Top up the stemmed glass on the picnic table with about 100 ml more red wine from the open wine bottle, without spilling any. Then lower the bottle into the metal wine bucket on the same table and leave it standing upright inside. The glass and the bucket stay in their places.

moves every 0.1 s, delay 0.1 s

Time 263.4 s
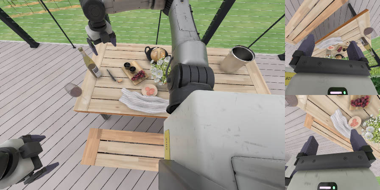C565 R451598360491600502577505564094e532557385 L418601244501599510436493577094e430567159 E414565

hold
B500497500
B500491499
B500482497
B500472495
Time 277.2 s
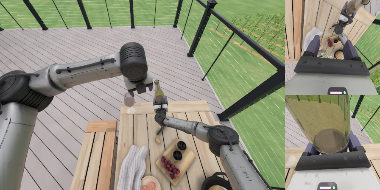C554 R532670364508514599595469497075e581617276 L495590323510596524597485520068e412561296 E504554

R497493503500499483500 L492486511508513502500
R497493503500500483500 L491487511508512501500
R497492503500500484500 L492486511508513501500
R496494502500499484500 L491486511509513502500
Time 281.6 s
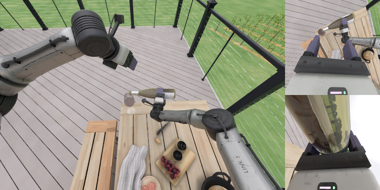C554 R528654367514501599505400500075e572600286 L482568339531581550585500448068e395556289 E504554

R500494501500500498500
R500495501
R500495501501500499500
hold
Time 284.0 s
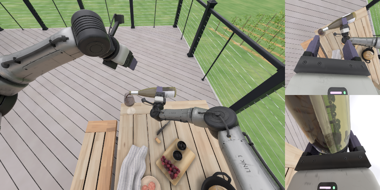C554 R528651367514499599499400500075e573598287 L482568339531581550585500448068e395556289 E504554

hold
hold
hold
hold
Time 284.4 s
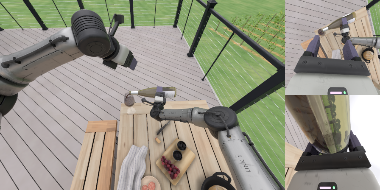C554 R528651367514499599499400500075e573598287 L482568339531581550585500448068e395556289 E504554

hold
R500503501500500503500
R500508501499500507500
R499516500499500512500
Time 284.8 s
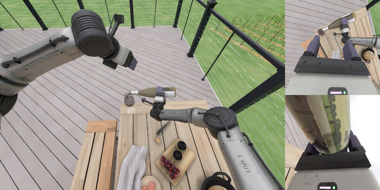C554 R528653367514501599504400500075e573599286 L482568339531581550585500448068e395556289 E504554

R499521501500500515500
R497524500500500517500 L501500500
R495522500500500517500 L502500500
R494518499500500517500 L505500500
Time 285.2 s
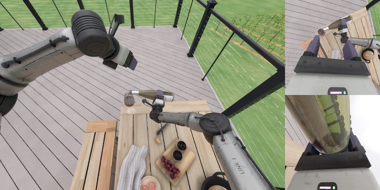C554 R527663367513505599529404501075e570608283 L483568339531581550585500448068e395556289 E504554

R495512498500500516500 L509501500
R497499496500500516500 L515501500
R499487494499500516500e515492501 L519501500
R500480493500500517500e518488502 L520501499
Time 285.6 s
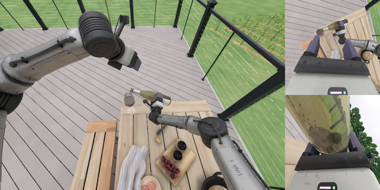C554 R525665366512508599550413501075e570611282 L487569339531581550585500448068e398555291 E504554

R500479492500499517500 L520502499
R499479492500499517500 L519502499
R498479492500500517500 L519502499
R498480492500500517500 L519501499
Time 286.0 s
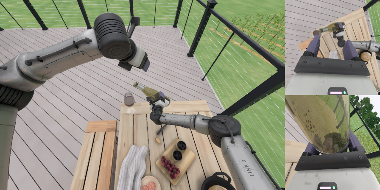C554 R525656361508512599573432502075e581606282 L497570338531581550585500448068e407555294 E504554

R499480492500499517500 L519502499
R500480492500499517500 L520502499
R499479492500500517500 L521502499
R498480492500500517500 L520501499501500500500e518496504
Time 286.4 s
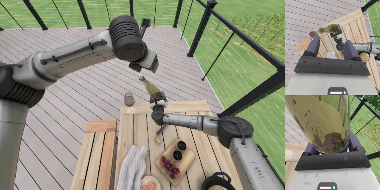C554 R524648358504514599589454503075e588605279 L505571338531581550585500448068e414555296 E504554

R498481492500500516500 L520501499e516496503
R499481492500499516500 L520501499e516497503
R499480492500499517500 L519502499
R500480492500500518500 L516501500
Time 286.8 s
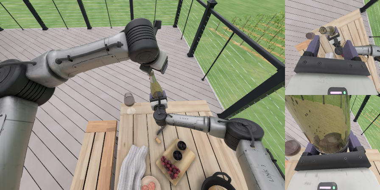C554 R524641354500515599598478504075e594605277 L514572337531580551585500448068e422553297 E504554

R499481492500500517500 L512501500
R498484494500500513500 L507500500
R499488497500500509500
R500492499
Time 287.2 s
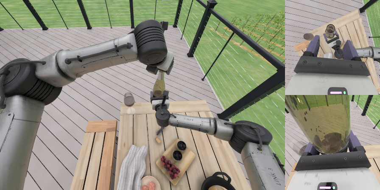C554 R523635351497516599600497504075e597605275 L517572337531580551585500448068e425553298 E504554

hold
hold
hold
hold
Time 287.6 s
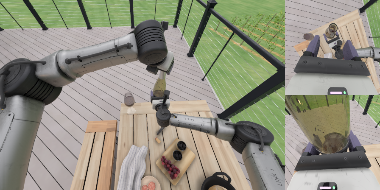C554 R523634351496516599600499504075e597605275 L517572337531580551585500448068e425553298 E504554

hold
hold
hold
hold
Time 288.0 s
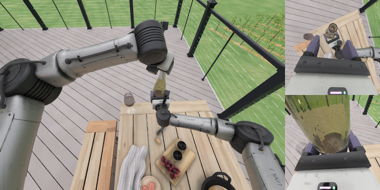C554 R523634351496516599600499504075e597605275 L517572337531580551585500448068e425553298 E504554

L501502503
L503507506
L507519513
L511528520500500499500
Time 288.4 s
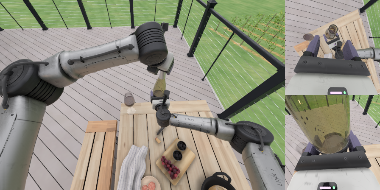C554 R523634351496516599600499504075e597605275 L519576340531580551585500448068e426556299 E504554

L512531521
L512528519
L510524516500500500500
L508519513e509508501
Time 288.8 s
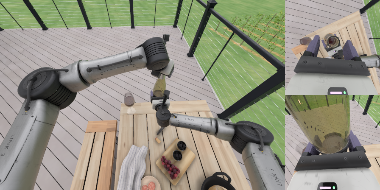C554 R523634351496516599600499504075e597605275 L523588348531580551585500448068e432563300 E504554

Re501497501 L505512509
L502506505
L501502502
hold
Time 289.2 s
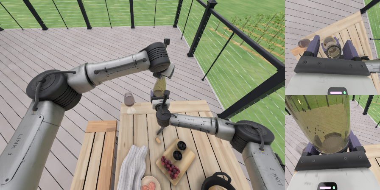C554 R523634351496516599600499504075e597604275 L525592350531580551585500448068e434565300 E504554

hold
L500499501500500500460
L500499501500500500460
L500499500500500500460
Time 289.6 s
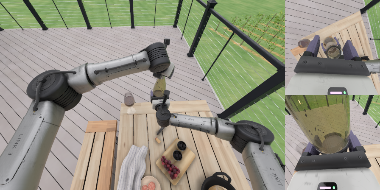C554 R523634351496516599600499504075e597604275 L525592350531580551585500448066e434564300 E504554

L500500500500500500460
L500500501500500500460
L500500501500500500460
L500499500500500500461
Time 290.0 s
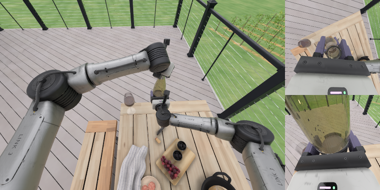C554 R523634351496516599600499504075e597604275 L525592350531580551585500448035e434565300 E504554

hold
hold
hold
hold
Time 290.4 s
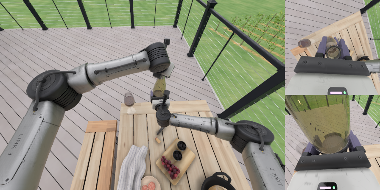C554 R523634351496515599600499504075e597604275 L525592350531580551585500448032e434565300 E504554

hold
R500500501500500501519
hold
hold
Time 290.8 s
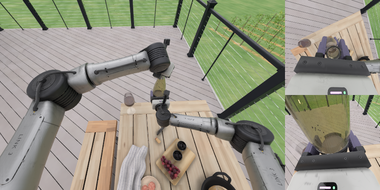C554 R523633351496515599600500504081e597604275 L525592350531581551585500448032e434565300 E504554

hold
hold
hold
R500500499
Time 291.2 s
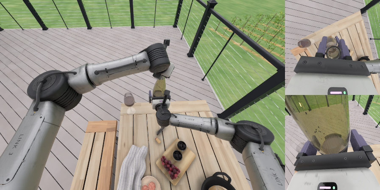C554 R523634351496515599600500504094e597604275 L525592350531581551585500448032e434565300 E504554

R500500497
R501500488
R501500476
R503501467499499499500
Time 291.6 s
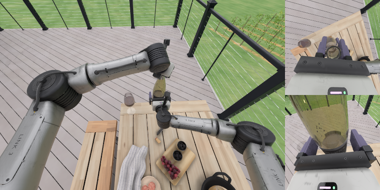C554 R523634345496515599600500504094e599605273 L525592350531580551585500448032e434565300 E504554

R504501462498499499500e515500491 L498496500
R507499466494498499500 L491491498
R511498475489497498500 L481483496
R514498483485496498500 L471477494
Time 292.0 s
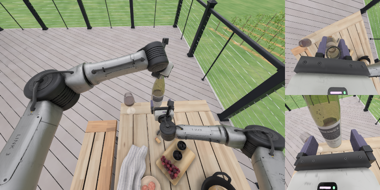C554 R526633331493525597600499507094e607603270 L521589349531580551585500448032e430563300 E504554

R515498486483495497500 L462472492500499500500
R515498487482495497500 L454476491500496500500e458487491
R515497488482495497500 L449483490500492500500e457489489
R515497488482495497500 L446493490500490500500e456496487
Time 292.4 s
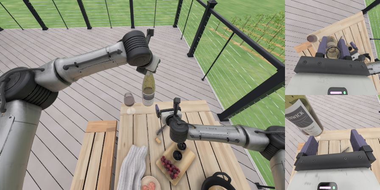C554 R532633325488549587599497515094e616594266 L502580345528580553588500453032e413559296 E504554

R516497487481495497500 L446497489500489500500e457499485
R516497487481495497500 L446498490499489500500e458500483
R516497487482494497500 L448498490499489500500e462499482
R515497487483495498500 L452498491500489500500e464499481
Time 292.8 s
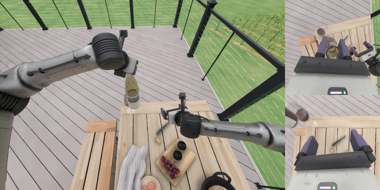C554 R539632319484571569597498524094e623583262 L480580341520580556595499468032e395559289 E504554

R513497489485496498500 L457499491500491500500
R509498492489497498500 L467499494500493500500
R505499496494498499500 L481499497
L493499499499498500500
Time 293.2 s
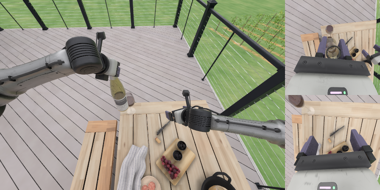C554 R543631315483581556596501528094e626577259 L466580338514580558597500477032e385560283 E504554

hold
hold
hold
hold
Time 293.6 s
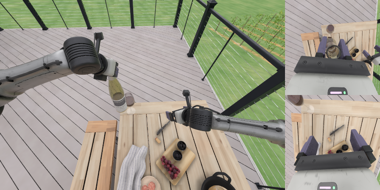C554 R543631315483581555596501528094e626577259 L465580338513581558598499478032e384560283 E504554

hold
B500500501
B500500506
B500500513
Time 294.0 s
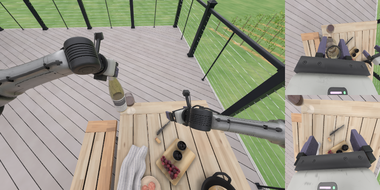C554 R543631315483581555596501528094e626577259 L465580338514581558598499478032e384560283 E504554

L499497500 B500500520
B500500526
B500500532
B500499539
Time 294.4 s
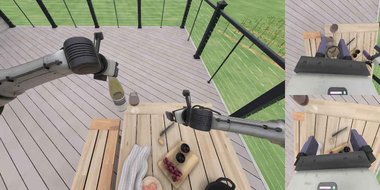C554 R543631315483581555596501528094e626577259 L465580338513581558598499478032e384560283 E504554

B500499545
B500499550
B500499555
B500499561
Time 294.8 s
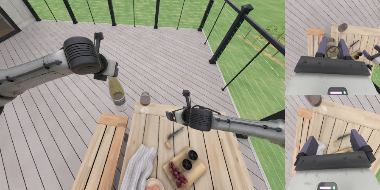C554 R543631315483582555596501528094e626577259 L465580338513581558598499478032e384560283 E504554

B500499566
B500499570
B500499574
B500499577
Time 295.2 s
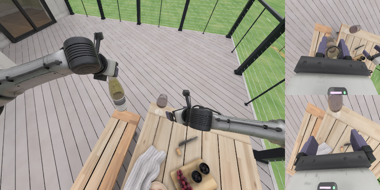C554 R543631315483582555596501528094e626577259 L465580338513581558598499478032e384560283 E504554

B500499580
B499498582
B499498583
B499498584
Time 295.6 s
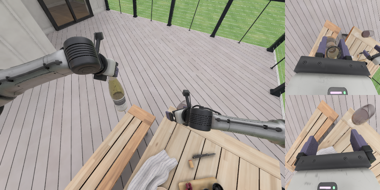C554 R543631315483582555596501528094e626577259 L465580338513581558598500478032e384560283 E504554

B499499586
B499499587
B499499586
B499499584
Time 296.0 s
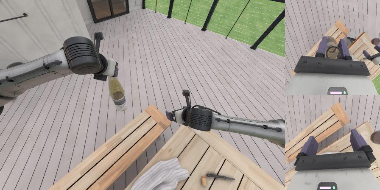C554 R543631315483582555596501528094e628577255 L465580338513581558598500478032e387560287 E504554

B499499583
B499499581
B499499579
B499499576
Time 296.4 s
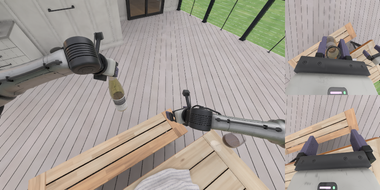C554 R543631315483582555596501528094e626577259 L465580338513581558598500478032e384560283 E504554

B499499573
B499500569
B499500564
B499499559
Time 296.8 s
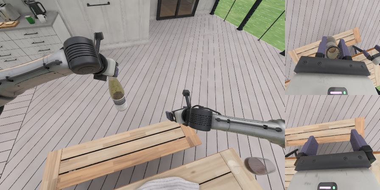C554 R543631315483582555596501528094e626577259 L465580338513581558598500478032e385560283 E504554

B499500554
B499500549
R499500500500500500500 B499500543
B499500537
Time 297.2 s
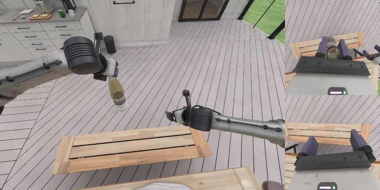C554 R543631315483582555596500528094e626577259 L465580338513581558598500478032e384560283 E504554

B500500531
B500500525
B500500518
B500500511
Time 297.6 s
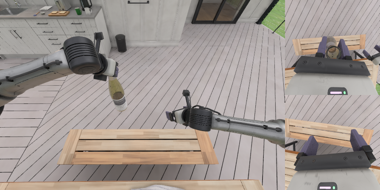C554 R543631315483582555596500528094e626577259 L465580338513581558598500478032e385560283 E504554

hold
B500500504
B500500509
B499500516
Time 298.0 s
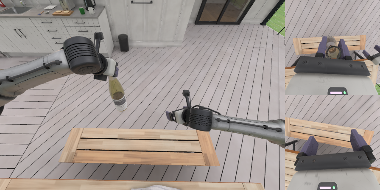C554 R544631315483582555596500528094e626577259 L465580338514581558598499478032e385560284 E504554

B499500523
B500500529
B500500535
B499500541
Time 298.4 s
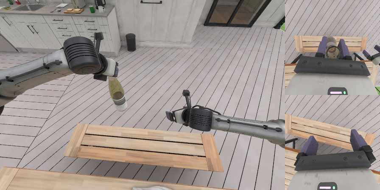C554 R544631315483582555596500528094e626577259 L465580338513581558598499478032e384560283 E504554

B499500547
B499500553
B499500558
B499500562
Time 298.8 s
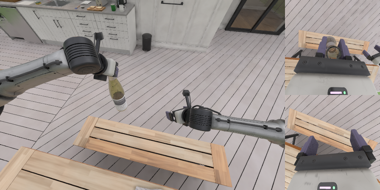C554 R544631315483582555596500528094e626577259 L465580338513581558598499478032e384560283 E504554

B499500567
B499500571
B499500574
B499501577
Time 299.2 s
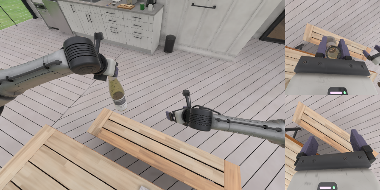C554 R543631315483582555596500528094e626577259 L465580338513581558598499478032e384560283 E504554

B499501581
B498500583
B498501584
B499502585
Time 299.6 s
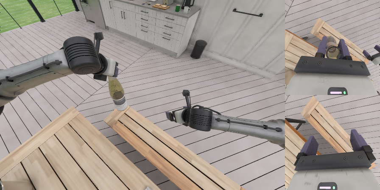C554 R544631315483582555596500528094e625577259 L465580338514581558598499478032e384560283 E504554

B499501585
B498500585
B499501586
B499502585
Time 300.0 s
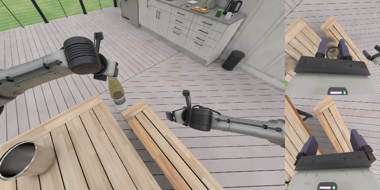C554 R544631314483582555596500528094e625577259 L465580338514581558598499478032e384560284 E504554

B499501583
B499501581
R501500500 B500501578
B500501575
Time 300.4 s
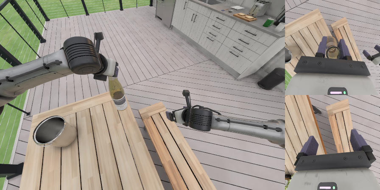C554 R544631315483582555596500528094e626577259 L465580338513581558598499478032e384560283 E504554

B499501572
B499501569
B500501564
B500501560
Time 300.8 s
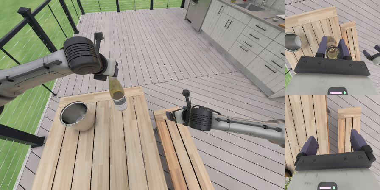C554 R543631315483582555596501528094e626577259 L465580338513581558598500478032e384560283 E504554

B500501555
B500501549
B500501543
B500501537
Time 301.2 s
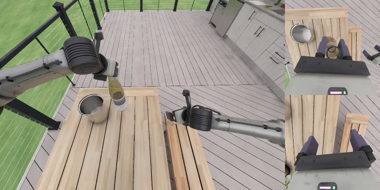C554 R543631315483582555596500528094e626577259 L465580338513581558598500478032e384560283 E504554

B500500531
B500500525
B500500518
B500500512
